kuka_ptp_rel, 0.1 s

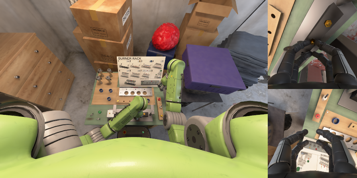R joints 7 -22 68 68 118 151 0, 455 -247 154, 0 0 -100, -35 94 0, 22, tips 19 -19 146, 18 19 147, -18 19 147, -18 -19 146. L joints -51 -30 45 89 124 142 -150, 252 -14 53, -6 9 -99, -83 -56 0, 10, tips 19 13 147, 18 -13 147, -18 -6 144, -18 6 144. Torso joints 784. Base. Head 0 62. Camera 97 -1 805, 47 0 -88, 0 -100 0

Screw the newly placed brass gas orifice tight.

R: PTP_REL {A1 0.00, A2 0.06, A3 -0.03, A4 -0.04, A5 0.01, A6 -0.01, A7 0.01}
R: GRIP(21.8)
L: PTP_REL {A1 0.20, A2 1.26, A3 -2.30, A4 1.86, A5 0.40, A6 0.88, A7 11.29}
L: GRIP(11.6)
L: SET_thumb({thumb_x 0.0, thumb_y 1.0, thumb_z -0.2})
L: SET_middle({middle_x 0.0, middle_y -1.0, middle_z -0.1})
L: SET_ring({ring_x 0.0, ring_y 1.0, ring_z -0.1})
